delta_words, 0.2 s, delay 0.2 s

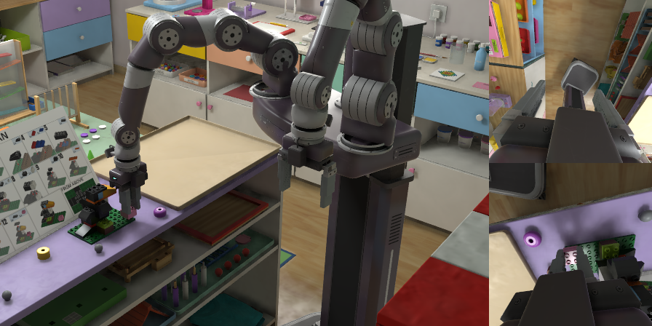R -297 965 1624, 0 100 1, -62 1 -79, 24. L 135 703 1249, 0 100 0, -76 0 65, 94. Base. Camera 1777, 1 45 89, 100 -1 0

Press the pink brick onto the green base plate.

R left 3 down 3 away 2 tipaway 0 close 11 L right 0 B500500500
